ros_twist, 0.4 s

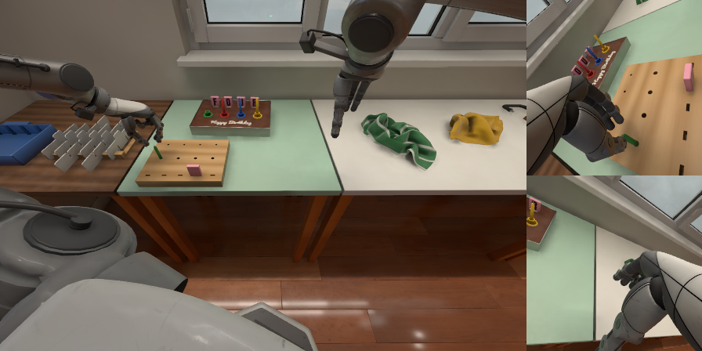R 560 54 247, 0 0 -100, 100 0 0, 104, tips 9 -10 133, 25 112 135, 7 113 135, -11 113 131. L 415 570 111, 0 0 -100, -94 33 0, 19, tips 16 -33 134, 26 -68 135, 7 -68 136, -10 -44 71. Base. Camera 125 37 486, 60 29 -74, 43 -90 0

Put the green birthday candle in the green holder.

right_twist: {linear: {x: 0.000, y: 0.000, z: 0.000}, angular: {x: 0.00, y: 0.00, z: 0.00}}
right_gripper: {position: 0.104}
right_thumb: {thumb_x: 0.000, thumb_y: 0.000, thumb_z: 0.000}
right_index: {index_x: 0.000, index_y: 0.000, index_z: 0.000}
right_middle: {middle_x: 0.000, middle_y: 0.000, middle_z: 0.000}
right_ring: {ring_x: 0.000, ring_y: 0.000, ring_z: 0.000}
left_twist: {linear: {x: -0.001, y: -0.001, z: -0.006}, angular: {x: 0.00, y: 0.00, z: 0.00}}
left_gripper: {position: 0.019}
left_thumb: {thumb_x: 0.000, thumb_y: 0.000, thumb_z: 0.000}
left_index: {index_x: 0.000, index_y: 0.000, index_z: 0.000}
left_middle: {middle_x: 0.000, middle_y: 0.000, middle_z: 0.000}
left_ring: {ring_x: 0.000, ring_y: 0.000, ring_z: 0.000}
cmd_vel: {linear: {x: 0.000, y: 0.000}, angular: {z: 0.000}}
